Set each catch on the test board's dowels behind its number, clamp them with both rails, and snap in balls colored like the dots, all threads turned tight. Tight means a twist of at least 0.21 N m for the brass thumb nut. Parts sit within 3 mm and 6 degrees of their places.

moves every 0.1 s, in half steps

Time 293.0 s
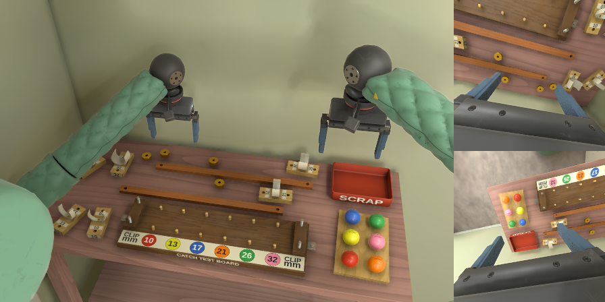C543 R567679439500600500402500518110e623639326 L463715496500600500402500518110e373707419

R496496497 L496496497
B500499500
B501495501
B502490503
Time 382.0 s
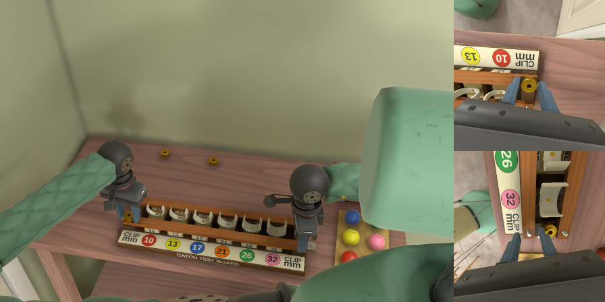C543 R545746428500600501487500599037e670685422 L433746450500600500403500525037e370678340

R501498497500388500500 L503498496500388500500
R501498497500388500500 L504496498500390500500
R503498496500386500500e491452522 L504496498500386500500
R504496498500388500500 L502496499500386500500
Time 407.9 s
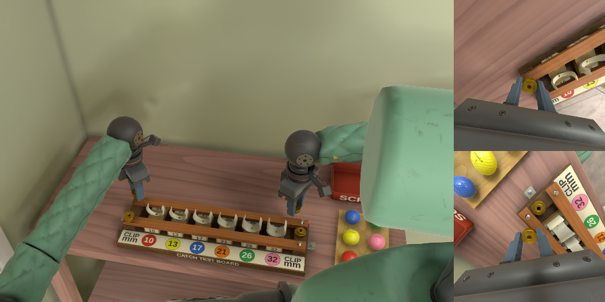C543 R544740450500600500436500424028e666656433 L437741468500600500556500417028e391709351

R536506460499458498500
R515508481500480500500
R507504492500492500500
hold
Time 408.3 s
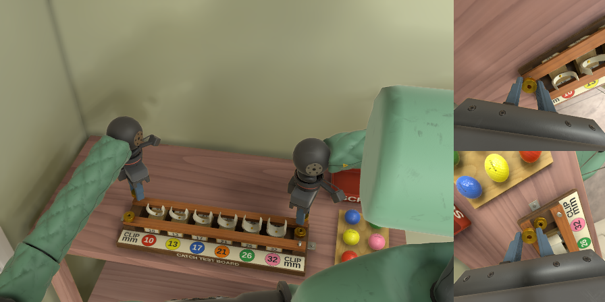C543 R548742445500600500453500412028e670656432 L436742468500600500556500417028e391709351

hold
hold
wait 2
R501496497499500498500 L503502496
R503492496498500496500 L503508496
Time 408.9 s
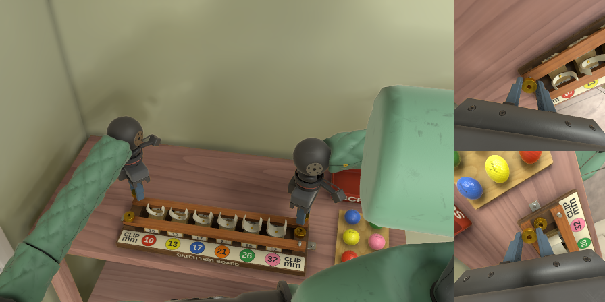C543 R548741445501600500453500412028e670656432 L437742468500600500556500417028e391709351

R504490496496500493500 L503512496
R507490496496500493500 L502510499
R504494496497500495500 L502506499
R503496496 L503504496
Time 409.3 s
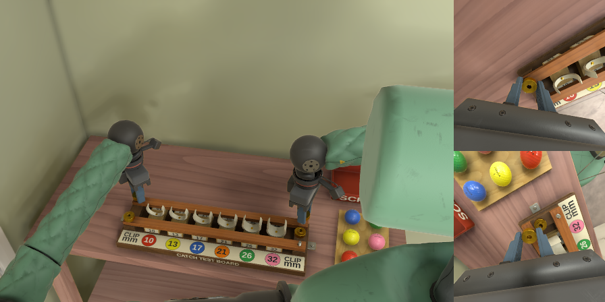C543 R549740445505600498453500412028e668654433 L437745468500600500556500417028e391710351

hold
hold
hold
R504502498
R504506498
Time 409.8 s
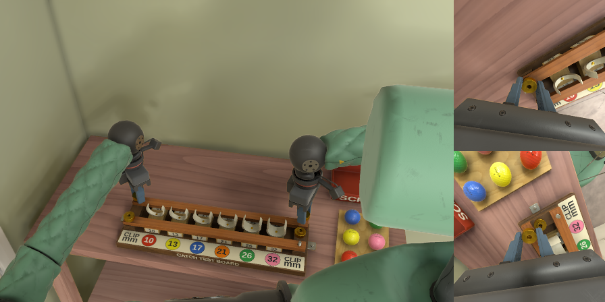C543 R549740444505600498453500412028e668654433 L437745468500600500556500417028e391710351

R504510498498500501500
R501512497
R501508497
hold
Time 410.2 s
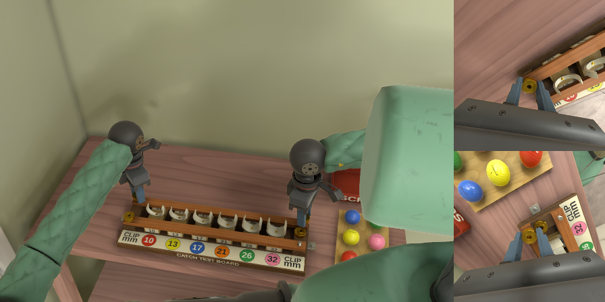C543 R549743444505600497453499412028e668656433 L437745468500600500556500417028e391710351

hold
R502496499500500500510
R502496499500500500508
hold
R503498496
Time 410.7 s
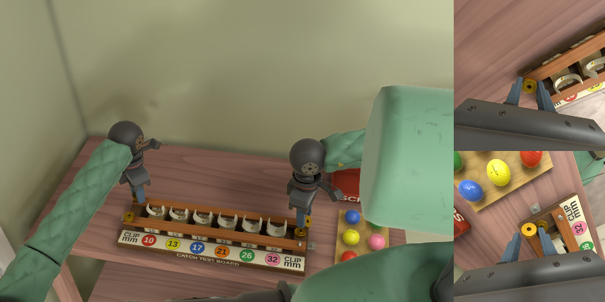C543 R549743445505600496453499412036e668656433 L437745468500600500556500417028e391710351

L503496496498506501500
R500500500504500503500 L503496496498544501500e495482516
R498502501504500504500 L503498496500586500500
R498506501504500507500 L503498496500608500500
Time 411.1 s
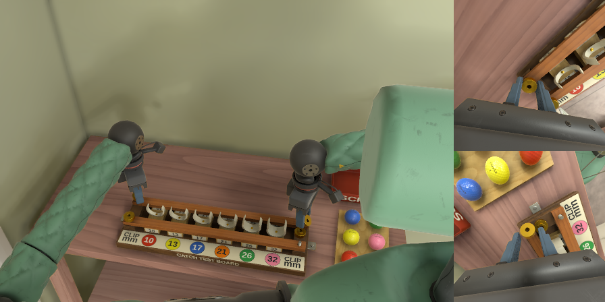C543 R549744445504600498453500412036e668656432 L437745468500600500527500404028e389706351

R499506503504500507483 L501498497498612501500
R501502502503502505500 L501498497498610501500
R502500499501512502500 L501498497500612500500
R502498499500548500500 L501498497500612500500e488468517
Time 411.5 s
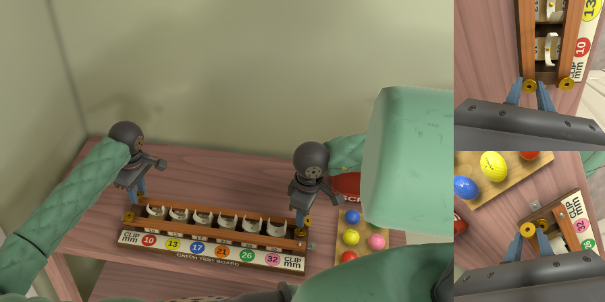C543 R548745445500600500450500414029e670658431 L437745468500600500448500415028e384699352

R502498499500584500500 L501498497498610501500
R504500498500604500500 L502498499500612500500
R501500497500608500500 L502498499500608500500
R501500497500610500500 L502498499500608500500
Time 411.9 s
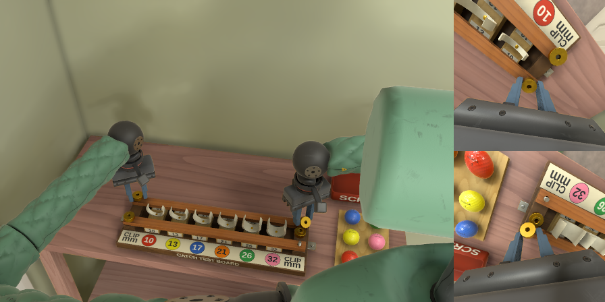C543 R548745445500600500406500466029e671664429 L436745467500600500402500479028e381692353

R501498497500614500500 L504498498500612500500
R504498498500614500500 L504498498500612500500
R502498499502612499500 L504498498500612500500e497480517
R504498498502610499500e496532491 L504498498500608500500
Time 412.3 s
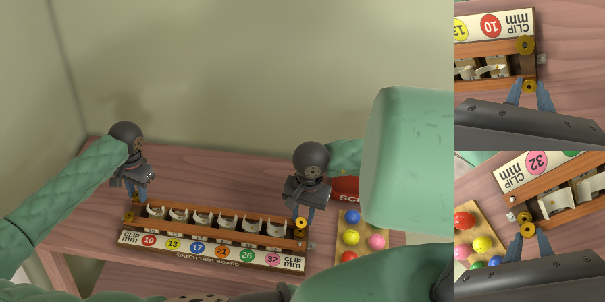C543 R548745445500600500412500547029e672672427 L436745467500600500418500558028e379687354

R503498496500612500500 L504498498500610500500
R502498499500614500500 L505498497500612500500
R501500497500610500500 L505498497500610500500
R502500499502610499500 L505498497500610500500
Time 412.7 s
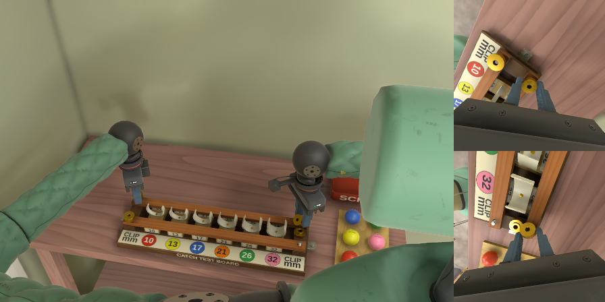C543 R548744445500600499476501597029e672679424 L436745468500600500487500599028e378683355

R504500498502610499500 L505498497500610500500
R504500498502612499500 L505498497500610500500
R501500497502612499500e488540488 L505498497500610500500
R501500497500612500500 L504498496500610500500
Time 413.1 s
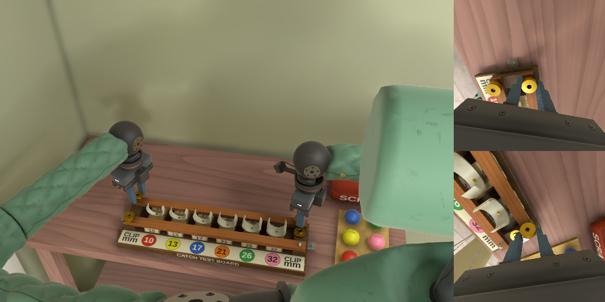C543 R548744445500600500546500589028e672687420 L436745468500600500555500584028e377679356

R502500499500612500500 L504498496500610500500
R504500498499612498500 L504498496498610501500
R503500496501610497500 L504498496498602501500e504490518
R501500497502612499500 L504498496500566500500
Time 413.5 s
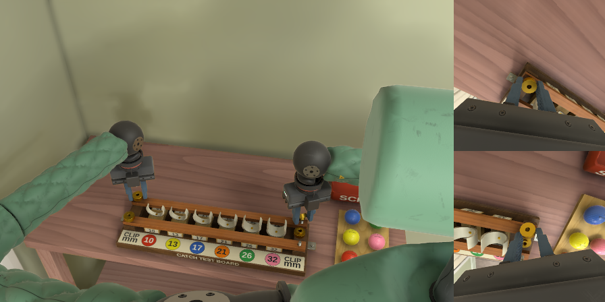C543 R548745445500600500599500515028e671697416 L436745468500600500600500509028e376676357

R501500497500610500500 L504498494500524500500
R504500498500614500500
R504500498500612500500
R503498496499610498500e476546478
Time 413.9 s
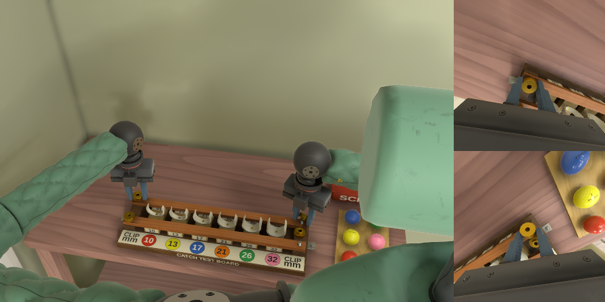C543 R548745446499600500578500437029e669707410 L436745468500600500600500498028e375675357

R500498496499602498500
R500500496500568500500
R503500496500524500500
hold
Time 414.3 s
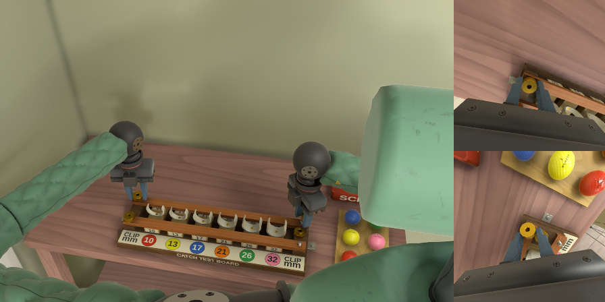C543 R548745445500600500539500408028e666713406 L436745468500600501600500498028e375675357

hold
R501500497500496500510 L504498494498496501510
R501500497500486500508 L504498494498486501509
R501500497500452500500 L504498494498452501500
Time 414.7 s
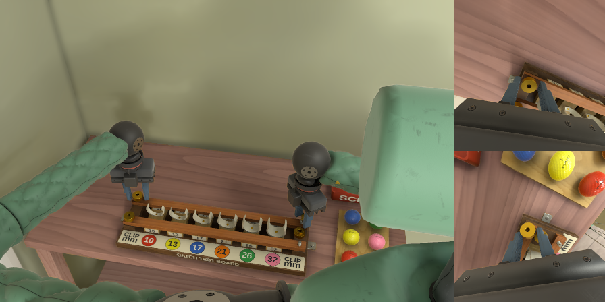C543 R548745445500600500540500408030e666713407 L437745468500600500600500500037e375676357

R502498499498418501500 L502496499500416500500
R503496501498398501500 L502496499500398500500
R502498499501394502500 L502496499500392500500
R501498497501392502500 L502496499500392500500
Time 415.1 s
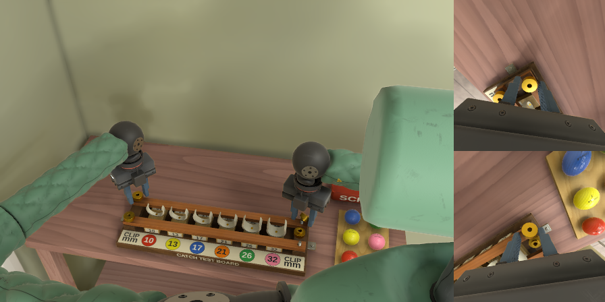C543 R548745445500600500590500457036e669704412 L437745467500600500575500566037e376679356

R501496497500392500500 L502496499501392502500
R502496499500392500500 L501496497501390502500e511518508
R504496498498390501500 L503498496500388500500
R504496498499392503500 L502496499500390500500
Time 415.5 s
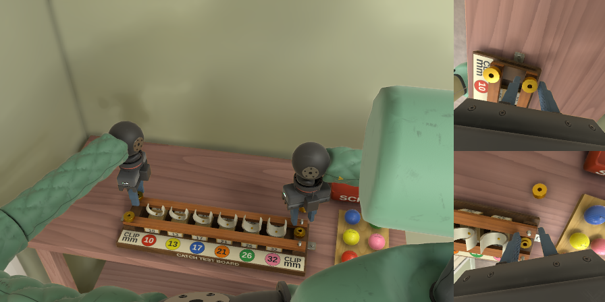C543 R548745445501600500594500535036e671694417 L436745468500600500504500600037e377682355

R501496497501392502500 L504496498500390500500
R501498497500392500500 L502496499500390500500
R501498497500392500500 L501496497500390500500
R502498499498390501500 L501498497500390500500
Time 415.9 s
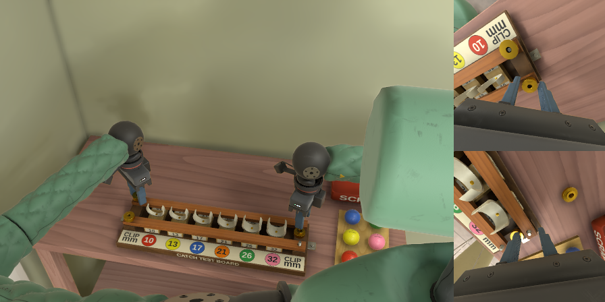C543 R548745445501600500549500587036e672686421 L436745468500600500438500579037e379687354

R502496499498392501500e495458521 L504496498501390502500e515524508
R502496499501392502500 L504496498501390502500
R503496496501390502500 L502496499500390500500
R503498496500394500500 L501498497500392500500
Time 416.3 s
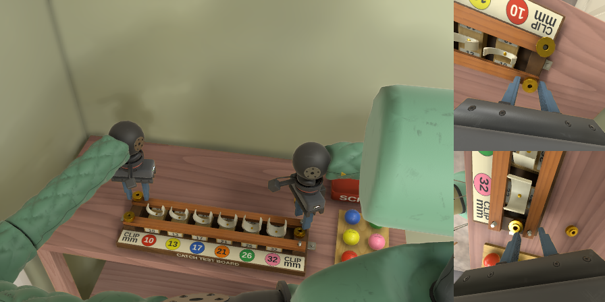C543 R548745445500600500461500592036e672677425 L437745468500600500400500498037e381691353

R502496499500394500500 L501496497500392500500
R502496499500390500500 L503498496500390500500
R502498499500392500500 L502496499500392500500e520530508
R501498497498392501500 L504496498500390500500
